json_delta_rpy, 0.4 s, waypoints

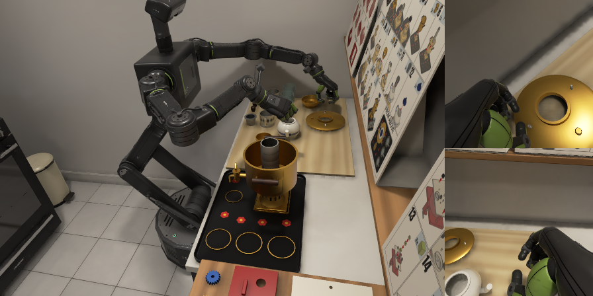R 523 -116 204, 13 53 -84, 97 -26 -1, 8, tips 18 31 106, 18 63 108, 6 43 75, -10 40 66, -21 39 60. L 686 218 76, -6 -20 -98, -96 26 1, 8, tips 18 -31 107, 18 -63 108, 6 -44 75, -10 -40 66, -21 -39 59. Base. Camera 632 -1230 827, -27 78 -56, 96 25 -12

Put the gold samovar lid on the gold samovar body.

{"right": {"position": {"x": 84.2, "y": 112.3, "z": -35.1}, "rotation": {"roll": -0.1, "pitch": -0.2, "yaw": -0.2}, "thumb": {"thumb_x": 0.0, "thumb_y": -0.1, "thumb_z": 0.0}, "index": {"index_x": -0.1, "index_y": 0.0, "index_z": -0.7}, "middle": {"middle_x": 0.0, "middle_y": 0.0, "middle_z": 0.1}, "ring": {"ring_x": -0.1, "ring_y": -0.1, "ring_z": -0.6}, "little": {"little_x": 0.6, "little_y": -0.3, "little_z": -0.3}}, "left": {"position": {"x": -0.2, "y": 0.4, "z": -0.2}, "rotation": {"roll": -0.1, "pitch": 0.0, "yaw": 0.0}, "thumb": {"thumb_x": 0.0, "thumb_y": 0.2, "thumb_z": 0.1}, "index": {"index_x": -0.5, "index_y": 0.0, "index_z": 0.3}, "middle": {"middle_x": -0.1, "middle_y": 0.0, "middle_z": 0.1}, "ring": {"ring_x": 0.0, "ring_y": 0.0, "ring_z": 0.1}, "little": {"little_x": 0.4, "little_y": 0.3, "little_z": -0.3}}, "base": {"forward": 0.1, "left": 0.1, "turn_left": 0.0}}
